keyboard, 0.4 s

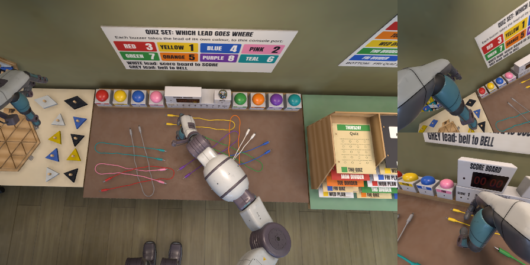R -96 1185 282, -43 90 2, 9 2 100, 12, tips 24 35 134, 26 80 135, 8 54 93. L -487 707 260, 0 100 0, -3 0 -100, 83, tips 21 14 152, 22 -126 154, 8 -54 93. Base. Camera 1236, 1 98 22, 100 -1 0

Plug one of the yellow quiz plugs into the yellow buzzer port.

R> a2 f2 w1 x2 thumb 0 1 0 middle 0 1 1
